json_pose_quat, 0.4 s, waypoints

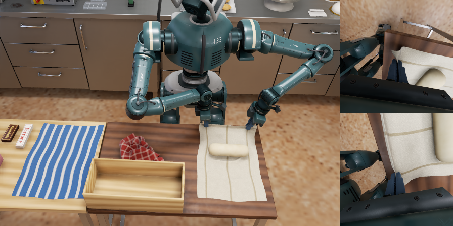R 236 34 44, -1 14 -99, 99 -10 -3, 2. L 260 233 42, -6 -26 -96, 99 -11 -3, 2. Base. Camera 1245 -200 1171, -69 4 -72, 5 100 1
{"right": {"position": [0.236, 0.034, 0.044], "rotation": [0.058, -0.742, -0.667, -0.043], "gripper": 0.002}, "left": {"position": [0.260, 0.233, 0.042], "rotation": [0.078, 0.738, 0.661, -0.110], "gripper": 0.002}, "base": [0.000, 0.000, 0.000]}

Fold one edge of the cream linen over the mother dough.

{"right": {"position": [0.234, 0.033, 0.096], "rotation": [0.095, -0.743, -0.662, -0.005], "gripper": 0.000}, "left": {"position": [0.258, 0.234, 0.096], "rotation": [0.040, 0.732, 0.665, -0.144], "gripper": 0.004}}
